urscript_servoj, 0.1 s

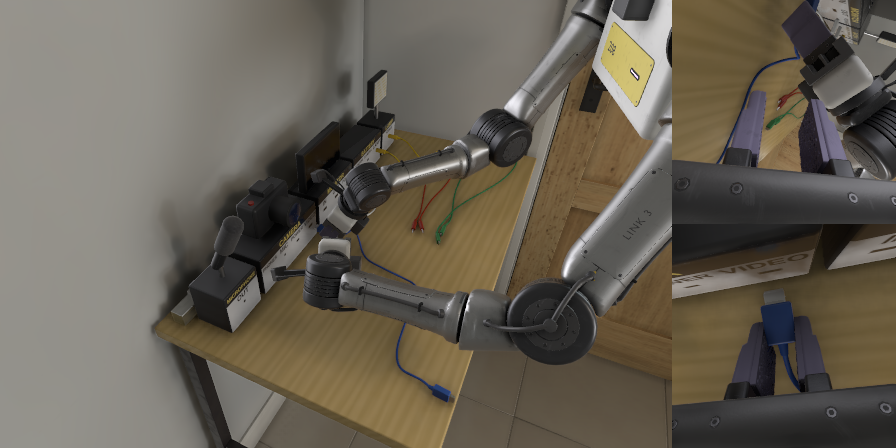R joints 27 -13 -34 61 -20 -72 56, 580 28 824, 49 -15 -86, -29 -96 0, 19. L joints 27 27 -32 71 98 -69 5, 538 162 878, 4 -88 -48, 2 -48 88, 30. Torso joints 532. Base. Camera 413 824 1493, 15 -77 -62, -98 -17 -2
servoj([0.4794, -0.2278, -0.5867, 1.0594, -0.3471, -1.2641, 0.9847]) # right
rq_move(202) # right
servoj([0.4738, 0.4774, -0.5631, 1.2375, 1.7054, -1.2123, 0.0829]) # left
rq_move(172) # left
set_torso([0.532])
set_base([0.000, 0.000, 0.0000])

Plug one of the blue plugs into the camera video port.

servoj([0.4907, -0.2288, -0.5818, 1.0400, -0.3430, -1.2533, 0.9836]) # right
rq_move(255) # right
servoj([0.4525, 0.5218, -0.5781, 1.3056, 1.6661, -1.2038, 0.1146]) # left
set_base([0.000, 0.000, 0.0001])
